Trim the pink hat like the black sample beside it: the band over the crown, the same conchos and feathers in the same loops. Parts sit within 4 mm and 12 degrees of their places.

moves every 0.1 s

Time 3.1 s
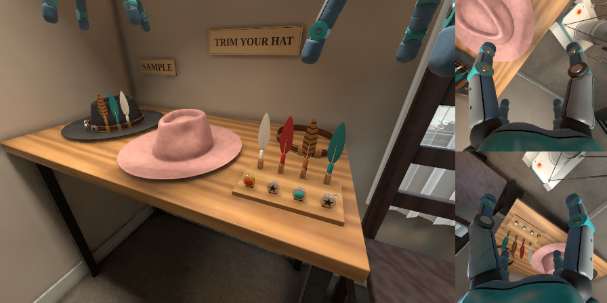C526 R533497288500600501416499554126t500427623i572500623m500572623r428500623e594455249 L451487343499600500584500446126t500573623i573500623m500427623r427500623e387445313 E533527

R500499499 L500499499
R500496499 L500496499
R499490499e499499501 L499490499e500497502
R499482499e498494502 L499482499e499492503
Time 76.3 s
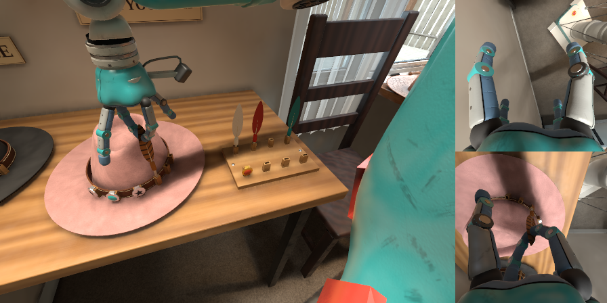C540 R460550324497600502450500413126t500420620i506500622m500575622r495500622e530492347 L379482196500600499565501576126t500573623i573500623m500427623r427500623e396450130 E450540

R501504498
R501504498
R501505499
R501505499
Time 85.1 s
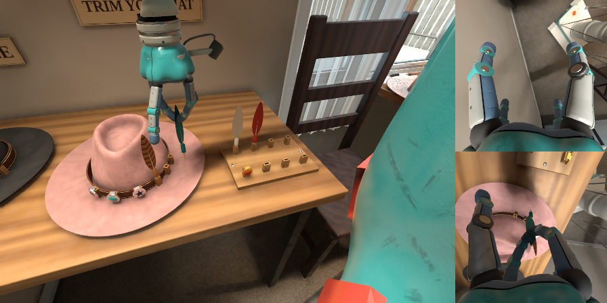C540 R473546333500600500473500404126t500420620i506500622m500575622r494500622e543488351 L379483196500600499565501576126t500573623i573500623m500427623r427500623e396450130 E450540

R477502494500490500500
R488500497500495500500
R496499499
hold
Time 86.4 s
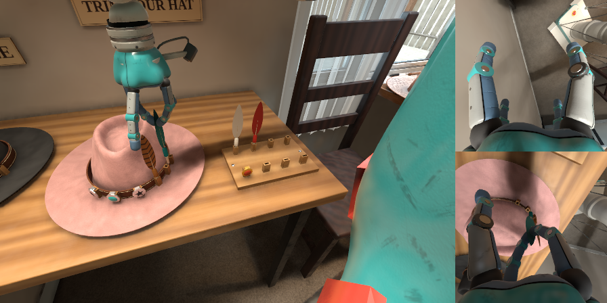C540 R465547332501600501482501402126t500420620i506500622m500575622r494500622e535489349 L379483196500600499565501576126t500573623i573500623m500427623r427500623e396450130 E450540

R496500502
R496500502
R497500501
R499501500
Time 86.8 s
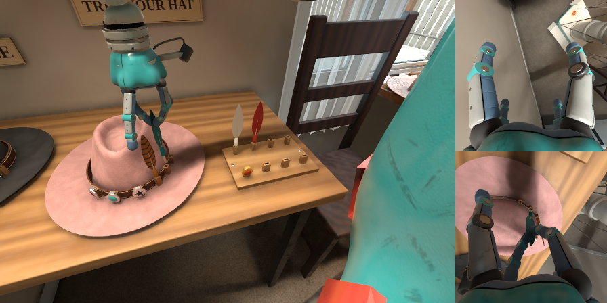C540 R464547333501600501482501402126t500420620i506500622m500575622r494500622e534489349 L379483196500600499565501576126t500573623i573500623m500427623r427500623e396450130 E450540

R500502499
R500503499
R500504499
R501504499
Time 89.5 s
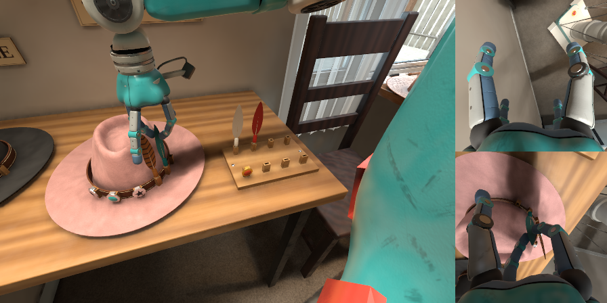C540 R464554332501600501482501402126t500420620i510500622m500575622r490500622e534493348 L379483196500600499565501576126t500573623i573500623m500427623r427500623e396450130 E450540

Ri503500501r498500501
Ri501500501
Rr500500501
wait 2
R501494500
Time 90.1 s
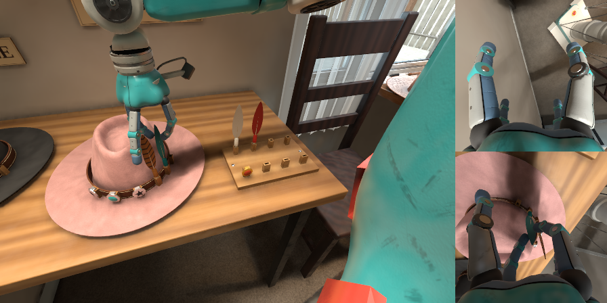C540 R464555332501600501482501402126t500420620i514500623m500575622r486500623e534493348 L379483196500600499565501576126t500573623i573500623m500427623r427500623e396450130 E450540

R501488500
R501480499
R501474499
R503472501500502500500
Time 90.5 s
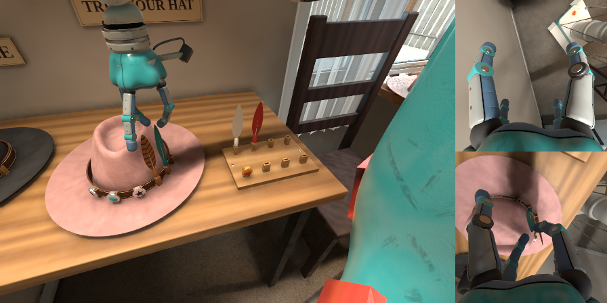C540 R464545332501600501482501402126t500420620i513500623m500575622r486500623e534490349 L379483196500600499565501576126t500573623i573500623m500427623r427500623e396450130 E450540

R507475502500505500500
R517485506500513501500
R527495511500521501500
R533500513500525500500
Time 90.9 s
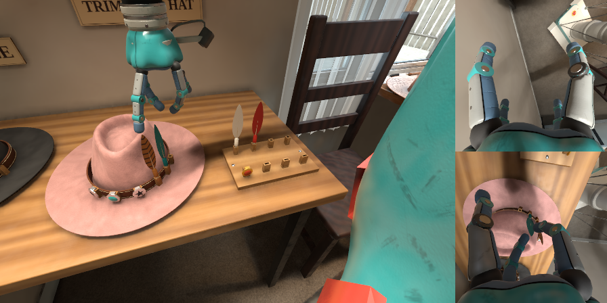C540 R473541335500600501460501409126t500420620i513500623m500575622r486500623e541486351 L379483196500600499565501576126t500573623i573500623m500427623r427500623e396450130 E450540

R535499514500526500500
R535499514500527501500e538491504
R535500514500527501500
R536500514500527500500
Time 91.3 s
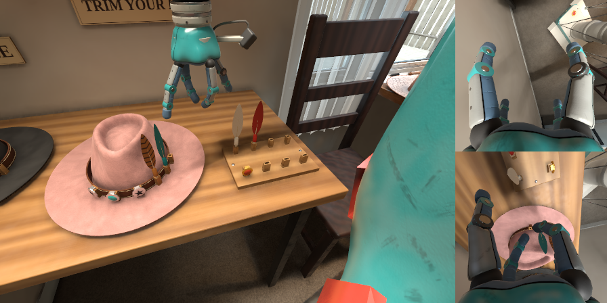C540 R488541342499600501426500432126t500420620i513500623m500575622r486500623e558483353 L379482196500600499565501576126t500573623i573500623m500427623r427500623e396450130 E450540

R535499514500527500500
R533500512500525501500
R529500511500522501500
R522499509500517500500
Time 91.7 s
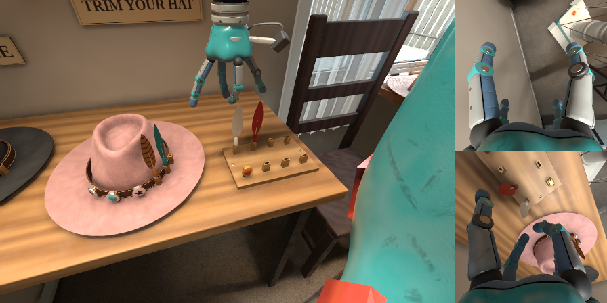C540 R500541347498600501408499460126t500420620i513500623m500575622r486500623e573478351 L379482196500600499565501576126t500573623i573500623m500427623r427500623e396450130 E450540

R515499506500512500500
R508499503500507500500
R503499501
R501499500
R501499500
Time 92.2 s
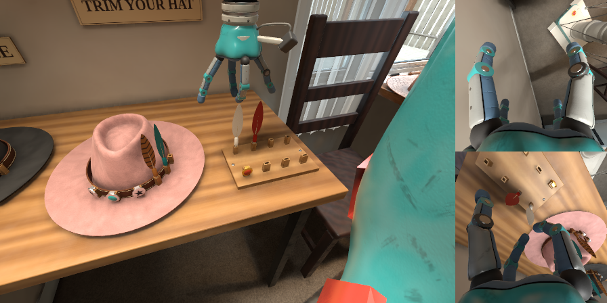C540 R504541349499600501404499471126t500420620i513500623m500575622r486500623e577476350 L379482196500600499565501576126t500573623i573500623m500427623r427500623e396450130 E450540

hold
hold
R503506500500500502500
R505514500500500503500
R504518499
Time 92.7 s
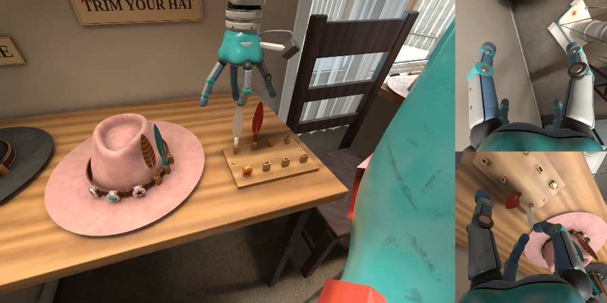C540 R505544349496600501404497471126t500420620i513500623m500575622r486500623e579477350 L379482196500600499565501576126t500573623i573500623m500427623r427500623e396450130 E450540

R501518499500500501500
R499516500
R500512500
R500505500
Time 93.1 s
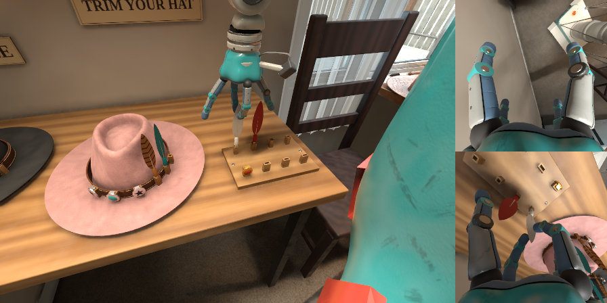C540 R505552349496600501404496471126t500420620i513500623m500575622r486500623e578481349 L379482196500600499565501576126t500573623i573500623m500427623r427500623e396450130 E450540

hold
hold
Ri494500500r506500500
hold
Ri493500499r507500499
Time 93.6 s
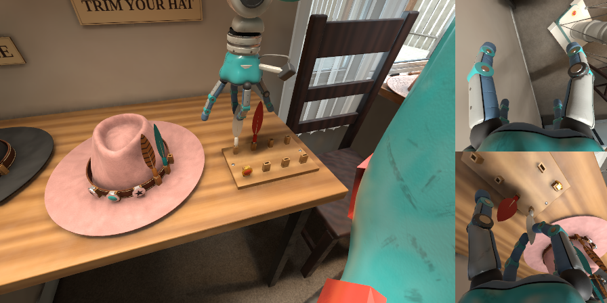C540 R505552349496600501404496471126t500420620i511500623m500575622r489500624e578481349 L379482196500600499565501576126t500573623i573500623m500427623r427500623e396450130 E450540

Ri495500499r505500499
hold
Rr502500499
Ri497500499r504500498
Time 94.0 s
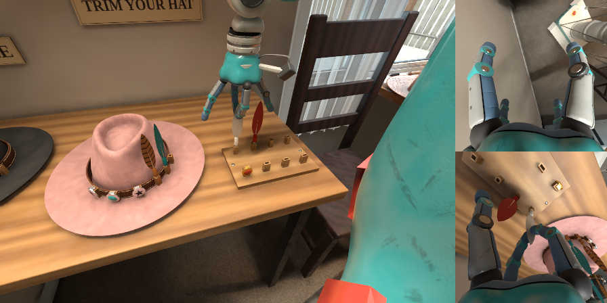C540 R505552349496600501404496471126t500420620i507500623m500575622r493500623e578481349 L379482196500600499565501576126t500573623i573500623m500427623r427500623e396450130 E450540

Ri495500498r505500497
Ri494500497r506500497
Ri493500496r507500496
Ri492500495r508500496
Rr508500495
R500498499
R500494499
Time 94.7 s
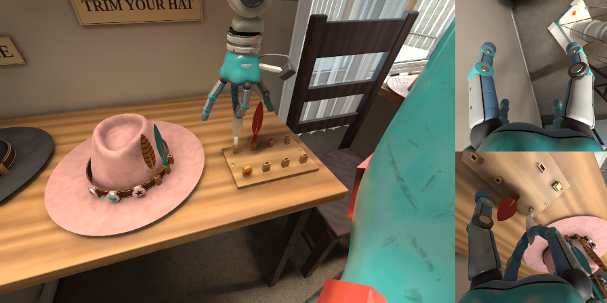C540 R505552349496600501404496471126t500420620i506500622m500575622r494500622e578481349 L379482196500600499565501576126t500573623i573500623m500427623r427500623e396450130 E450540

R500488499
R501482500
R500479500
R497481499500496500500
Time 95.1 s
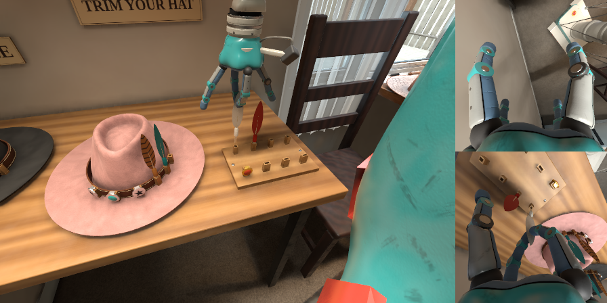C540 R505544349496600501405496470126t500420620i506500622m500575622r494500622e579478350 L379482196500600499565501576126t500573623i573500623m500427623r427500623e396450130 E450540

R493486498500492500500
R486493496500485499500
R480499495500479499500
R476501495500475499500
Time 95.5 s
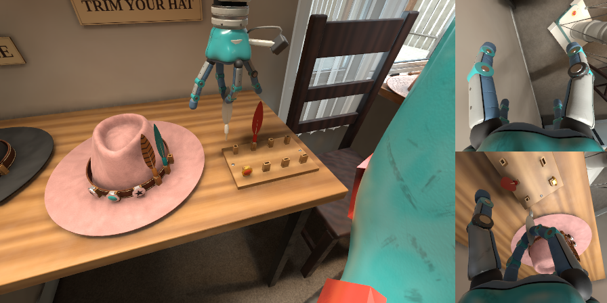C540 R499542347496600501413497451126t500420620i506500622m500575622r494500622e573479351 L379482196500600499565501576126t500573623i573500623m500427623r427500623e396450130 E450540

R474502495500472499500
R473502494500471500500
R473502494501472500500
R474502494501472500500
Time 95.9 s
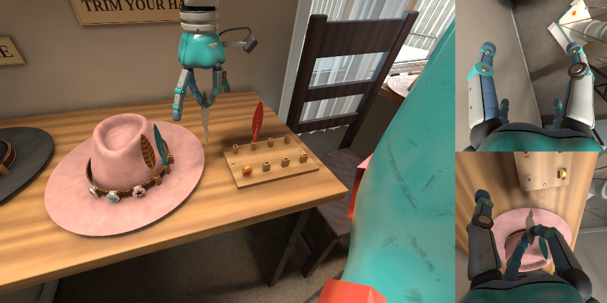C540 R486544345497600500445498416126t500420620i506500622m500575622r494500622e561484352 L379482196500600499565501576126t500573623i573500623m500427623r427500623e396450130 E450540

R474502494501472499500
R473501494501472499500
R473501493500472500500
R475501494500473500500
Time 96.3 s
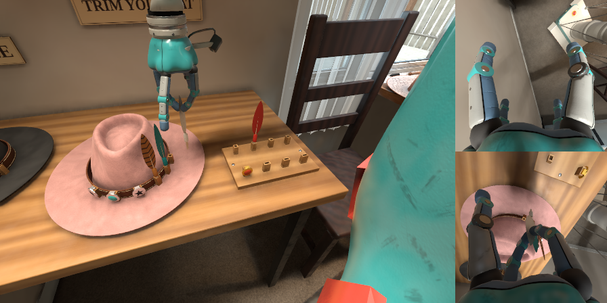C540 R474545342499600499485499401126t500420620i506500622m500575622r494500622e548486352 L379482196500600499565501576126t500573623i573500623m500427623r427500623e396450130 E450540

R479502495501476500500
R484501496501481500500
R489500497500487500500
R494499498500493500500
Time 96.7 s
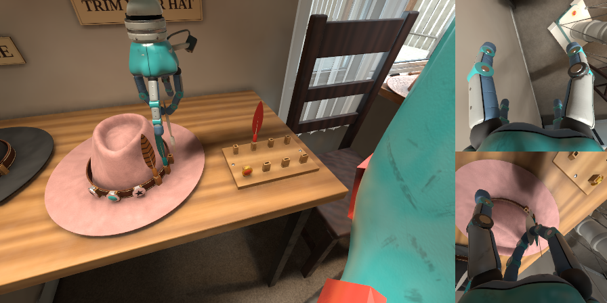C540 R467546341499600500511500401126t500420620i506500622m500575622r494500622e540487351 L379482196500600499565501576126t500573623i573500623m500427623r427500623e396450130 E450540

hold
hold
R500499499
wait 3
R501498500
hold
hold
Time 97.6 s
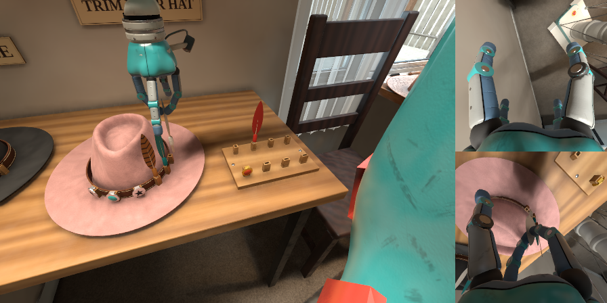C540 R467546341499600500512500401126t500420620i506500622m500575622r494500622e539487351 L379482196500600499565501576126t500573623i573500623m500427623r427500623e396450130 E450540

hold
R499499500
R497500501501500500500
R496500501
R496500501501500500500
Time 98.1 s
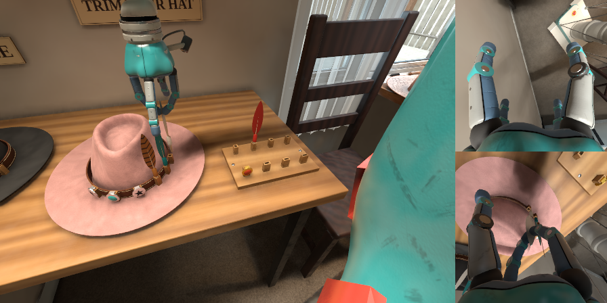C540 R465546341499600501512501401126t500420620i506500622m500575622r494500622e538487351 L379482196500600499565501576126t500573623i573500623m500427623r427500623e396450130 E450540

R496500502
R496500501
R497501500
R499502499
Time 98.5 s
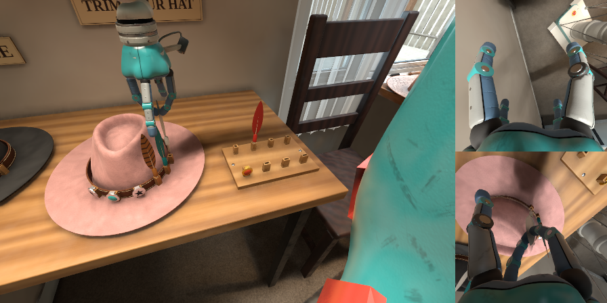C540 R464547342499600502512502401126t500420620i506500622m500575622r494500622e536487350 L379482196500600499565501576126t500573623i573500623m500427623r427500623e396450130 E450540

R500503499
R501503499
R501503499
R501504499
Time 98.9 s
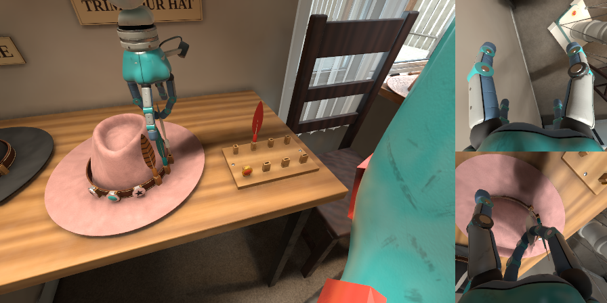C540 R464549342499600501512502401126t500420620i506500622m500575622r494500622e536488350 L379482196500600499565501576126t500573623i573500623m500427623r427500623e396450130 E450540

R501504499
R501504499
R502504498
R502504498
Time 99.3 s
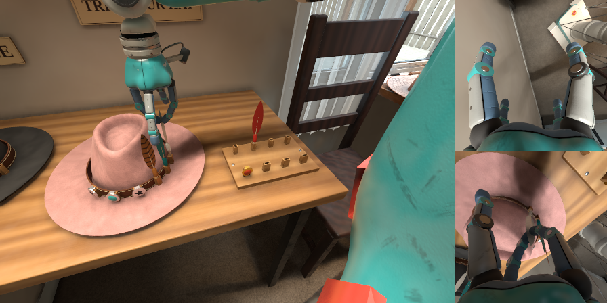C540 R464551341499600502512502401126t500420620i506500622m500575622r494500622e536490349 L379482196500600499565501576126t500573623i573500623m500427623r427500623e396450130 E450540

R501504499
R501504499
R501504499
R501503500
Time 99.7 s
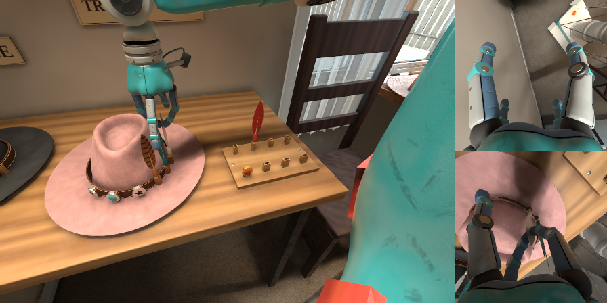C540 R464554341499600501512502401126t500420620i506500622m500575622r494500622e536491349 L379482196500600499565501576126t500573623i573500623m500427623r427500623e396450130 E450540

hold
hold
Ri503500500r497500500
Ri506500500r494500500
Ri506500500r494500500
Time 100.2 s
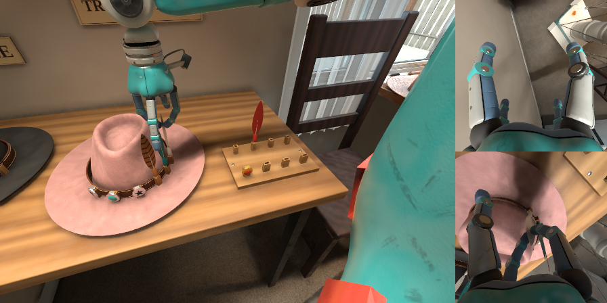C540 R464554341499600501512502401126t500420620i508500622m500575622r491500622e536491349 L379482196500600499565501576126t500573623i573500623m500427623r427500623e396450130 E450540

Ri506500500r494500500
Ri505500501r495500501
Ri503500501r498500501
Ri501500501
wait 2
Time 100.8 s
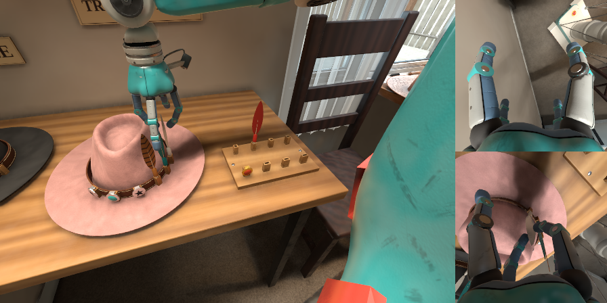C540 R464554341499600501512502401126t500420620i514500623m500575622r487500623e536491349 L379482196500600499565501576126t500573623i573500623m500427623r427500623e396450130 E450540

R500494499
R500487499
R500478499
R500471499
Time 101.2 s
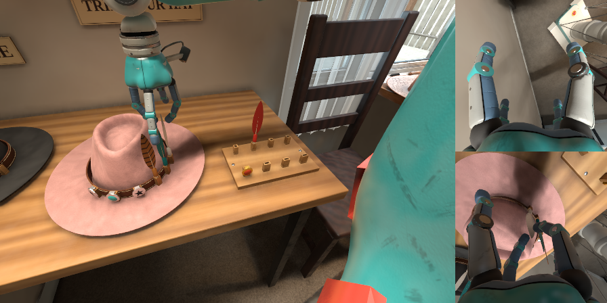C540 R464549341499600502512502401126t500420620i513500623m500575622r487500623e536489350 L379482196500600499565501576126t500573623i573500623m500427623r427500623e396450130 E450540

R501469500
R503472498
R514473493e511484506
R528474487
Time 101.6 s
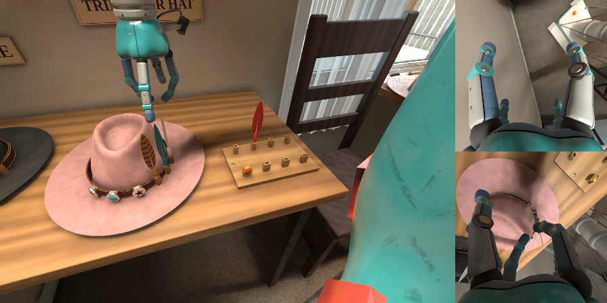C540 R465538340499600502512502401126t500420620i513500623m500575622r487500623e539482352 L379483196500600499565501576126t500573623i573500623m500427623r427500623e396450130 E450540

R540478482
R546483479
R544486479
R538488481
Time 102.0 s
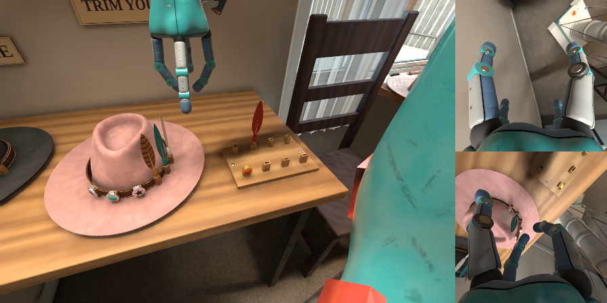C540 R483530332499600502512502401126t500420620i513500623m500575622r487500623e554477354 L379482196500600499565501576126t500573623i573500623m500427623r427500623e396450130 E450540

R530491485
R522493490
R512495495
hold
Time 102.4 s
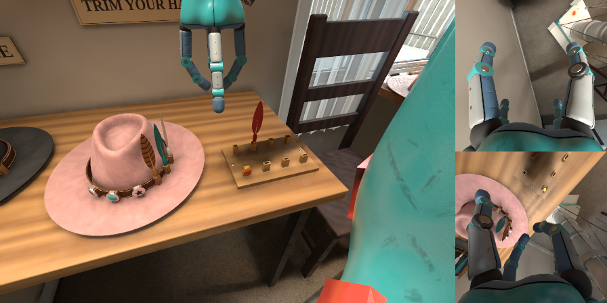C540 R495526327499600502512502401126t500420620i513500623m500575622r487500623e562473354 L379482196500600499565501576126t500573623i573500623m500427623r427500623e396450130 E450540

hold
hold
hold
hold
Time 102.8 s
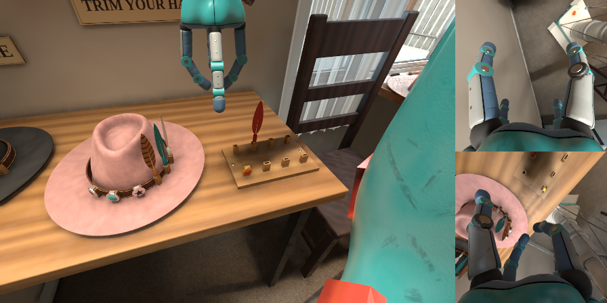C540 R495526327499600502512502401126t500420620i513500623m500575622r487500623e562473354 L379482196500600499565501576126t500573623i573500623m500427623r427500623e396450130 E450540

hold
hold
hold
hold
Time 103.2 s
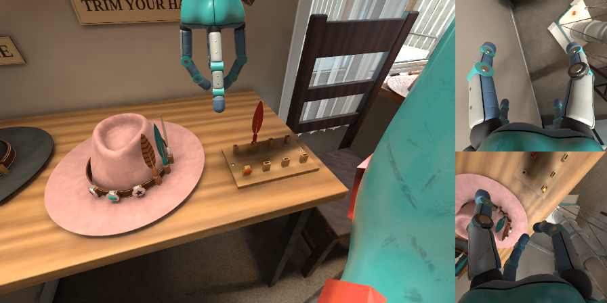C540 R495526327499600502512502401126t500420620i513500623m500575622r487500623e562473354 L379482196500600499565501576126t500573623i573500623m500427623r427500623e396450130 E450540

R501499499
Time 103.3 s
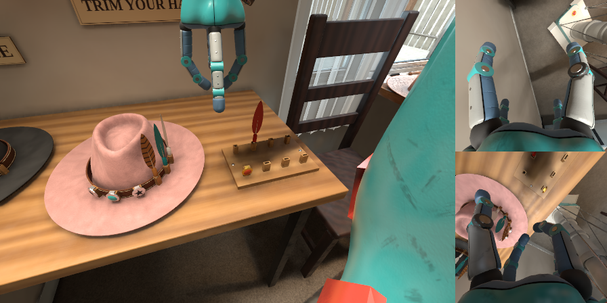C540 R495526327499600502512502401126t500420620i513500623m500575622r487500623e562473354 L379482196500600499565501576126t500573623i573500623m500427623r427500623e396450130 E450540

done
